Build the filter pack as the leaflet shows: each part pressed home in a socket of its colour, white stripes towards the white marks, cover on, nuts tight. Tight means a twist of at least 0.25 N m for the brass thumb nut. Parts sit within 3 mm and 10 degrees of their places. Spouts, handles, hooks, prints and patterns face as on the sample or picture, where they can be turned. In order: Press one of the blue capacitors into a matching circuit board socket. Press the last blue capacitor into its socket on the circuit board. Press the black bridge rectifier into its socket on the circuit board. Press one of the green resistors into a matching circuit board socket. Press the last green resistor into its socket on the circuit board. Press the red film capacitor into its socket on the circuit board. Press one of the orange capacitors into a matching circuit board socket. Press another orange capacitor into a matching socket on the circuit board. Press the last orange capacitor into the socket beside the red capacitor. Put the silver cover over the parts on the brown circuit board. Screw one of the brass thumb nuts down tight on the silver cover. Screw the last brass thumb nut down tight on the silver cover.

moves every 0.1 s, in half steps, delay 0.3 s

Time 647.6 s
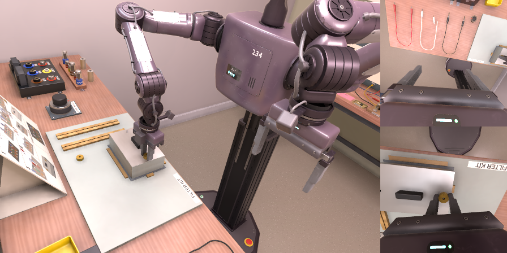C536 R486678439500600500555500417024e459579500 L560594350500600500433500574110e626523388

R501500502500614500500e501506494
R501500502500614500500e500496493
R501500502500616500500
R501500502500616500500e501506494
R501500502500616500500e502498492
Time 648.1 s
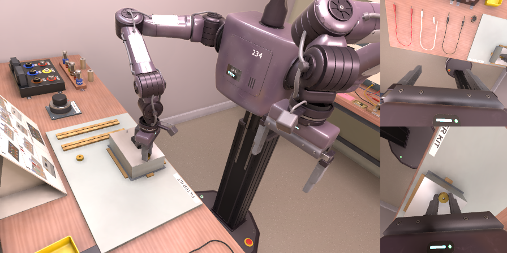C536 R486678439500600500451500413024e459582501 L560594350500600500433500574110e626523388

R501500502500616500500
R501500502500616500500e500498496
R501500502500612500500e501494494
R501500502500592500500
R501500502500566500500
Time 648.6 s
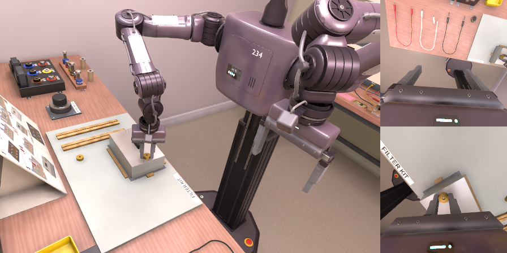C536 R486678439500600500400500505024e459583501 L560594350500600500433500574110e626524388

R501500502500536500500
hold
hold
R501500502500500500510
R501500502500500500509
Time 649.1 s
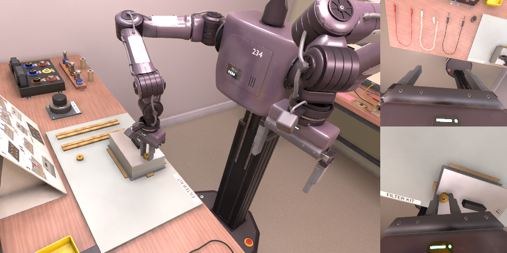C536 R486678439500600500416500554024e459584502 L560594350500600500433500574110e626523387

hold
hold
hold
hold
R501498502500496500500
R501498502500474500500
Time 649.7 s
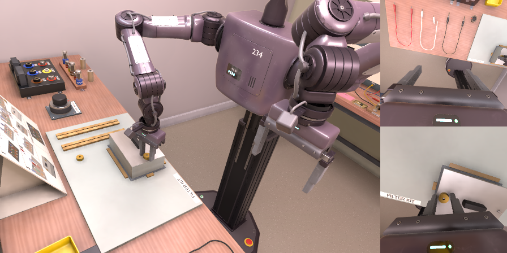C536 R486679439500600500416500554033e459584502 L559594350500600500433500574110e626523388

R499498503500448500500e500484493
R499498503500420500500
R501498502500396500500
R501498502500388500500e502480489
R500500504500386500500
R501498502499384498500e503478491
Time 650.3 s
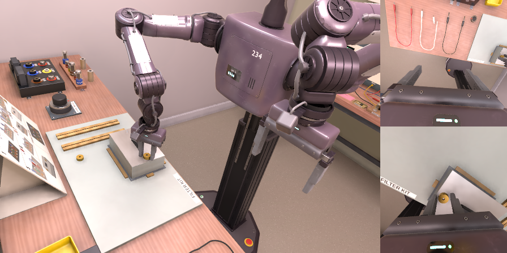C536 R486678439500600500400500509033e459581500 L559594350500600500433500574110e626524388

R501500502500384500500
R499498503498384501500e506474487
R499498503500384500500
R499498503500384500500
R502500503500384500500e507474486
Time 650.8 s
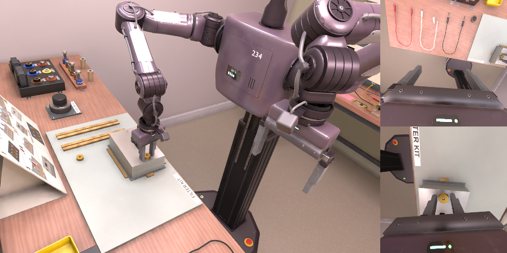C536 R486678439500600500456500410033e460574498 L559594350500600500433500574110e626523388

R502498503500384500500
R501498502500386500500
R501498502500386500500
R499498503500384500500
R499500503500384500500e502492496
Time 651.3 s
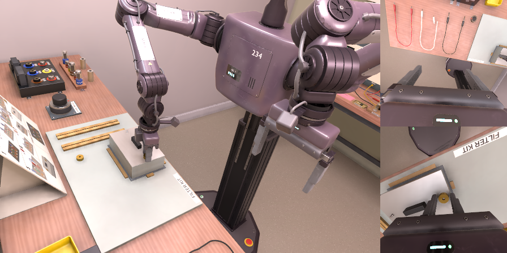C536 R487678439500600500561500420033e462567495 L560594350500600500433500574110e626523388

R499498503500384500500e498504501
R501498502499386498500
R501500502500384500500e501500497
R501500502500384500500e501502497
R499498503500386500500e500502500
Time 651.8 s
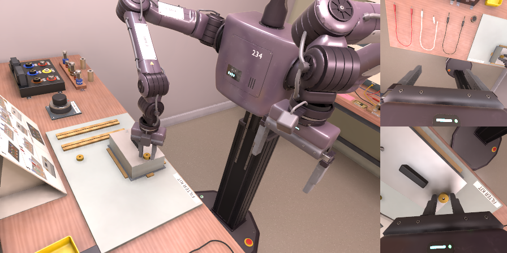C536 R487678439500600500600500507033e463564494 L560594350500600500433500574110e626523388

R499498503500386500500e500500500
R502498503500388500495
R501498502500408500500
R499498503500434500467
R501500502500464500500
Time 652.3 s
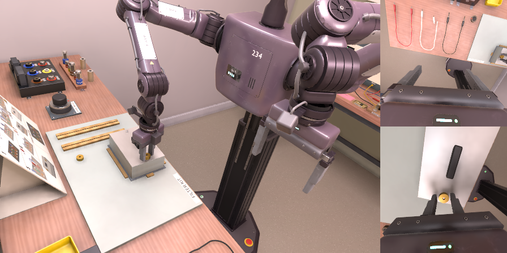C536 R487678439500600500530500596033e463563493 L559594350500600500433500574110e626524388

hold
hold
hold
hold
R501500502500524500500
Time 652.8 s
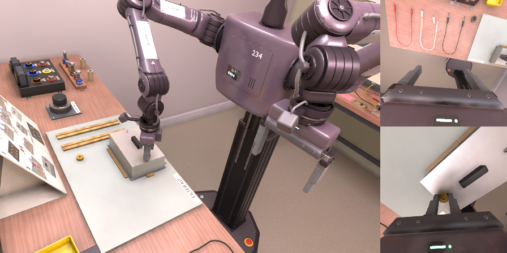C536 R486678439500600500499500600024e464561492 L560594350500600500433500574110e626523388

R501500502500554500500
R501500502500582500500
R501500502500604500500
R501500502500614500500e490526511
R501500502500616500500
R501500502500616500500
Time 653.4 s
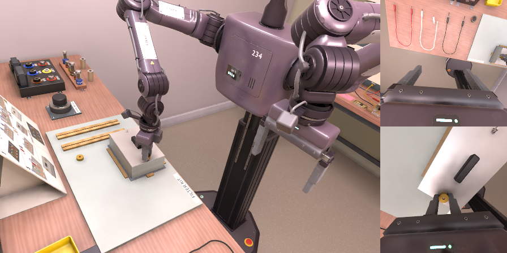C536 R486678439500600500554500584024e462566495 L559594350500600500433500574110e626523388

R501500502498614501500
R501500502498614501500e496522505
R501500502498616501500
R501500502498616501500
R501500502498616501500
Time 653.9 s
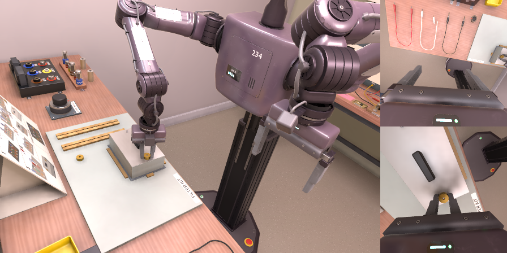C536 R486678439500600500600500501024e460573498 L559594350500600500433500574110e626523388

R501500502500616500500e499524503
R501500502500614500500
R501500502500614500500
R501500502500616500500e499522503
R501500502500616500500e500514500
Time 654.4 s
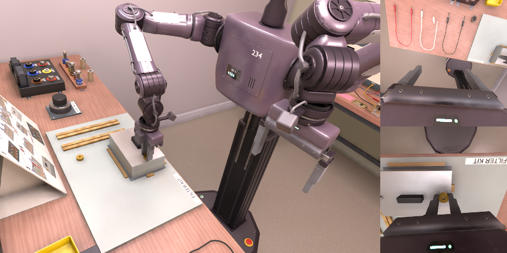C536 R486678439500600500546500411024e459580500 L559594350500600500433500574110e626524388

R501500502500616500500e500498496
R501500502500616500500
R501500502500616500500e501502494
R501500502500616500500e500494493
R501500502500616500500
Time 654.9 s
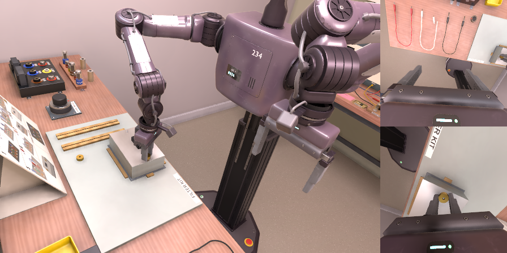C536 R486678439500600500433500426024e459583502 L560594350500600500433500574110e626524388

R501500502500616500500e501504497
R501500502500610500500e501494494 Le494496494
R501500502500590500500
R501500502500566500500
R501500502500536500500
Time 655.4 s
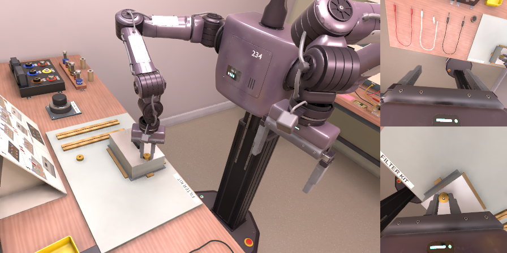C536 R486678439500600500401500515024e459582501 L559594350500600500433500574110e626523388

hold
hold
R501500502500500500510
R501500502500500500509
hold
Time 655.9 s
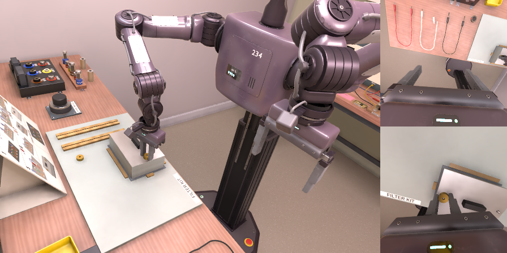C536 R486678439500600500416500554024e459584502 L560594350500600500433500574110e626523388

hold
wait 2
R500498504500496500500
R500498504500476500500
R501498502500450500500e501488490
R501500502500418500500
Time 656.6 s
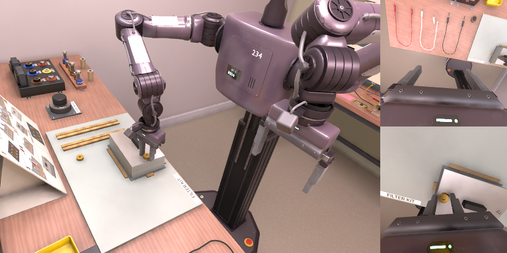C536 R487679439500600500415500553033e459584502 L560594350500600500433500574110e626523388

R501498502500396500500
R500498500498388501500e502474489
R499500503500384500500
R499498503500384500500
R502500503500384500500
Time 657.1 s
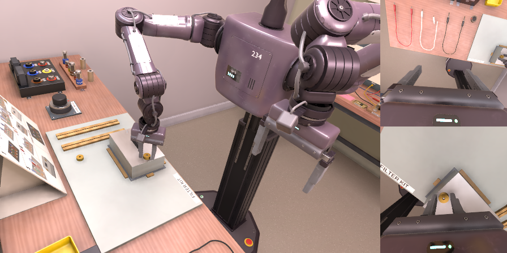C536 R487679439500600500403500477033e459579500 L559594350500600500433500574110e626524388

R501498502500384500500e506474484
R499498503500386500500
R499498503500386500500
R502500503500384500500e507472486
R501498502500384500500
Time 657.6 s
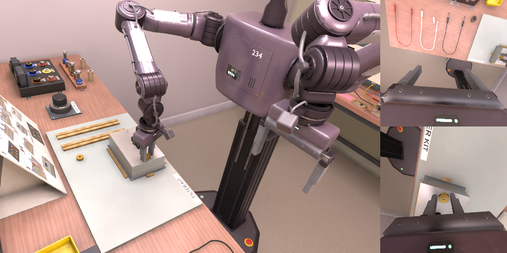C536 R486679439500600501467501406033e460573497 L559594350500600500433500574110e626524388

R501498502500384500500
R502500503500384500500
R499500503499384498500e504490495
R499498503499386498500
R499498503500386500500e498504501
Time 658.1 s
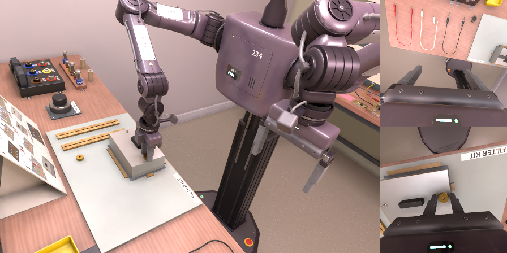C536 R487679439499600500577501436033e462566494 L560594350500600500433500574110e626524388

R501498502500384500500
R499500503500384500500e501502497
R501498502500384500500
R501500502500384500500e498502501
R501498502500384500500e498506501
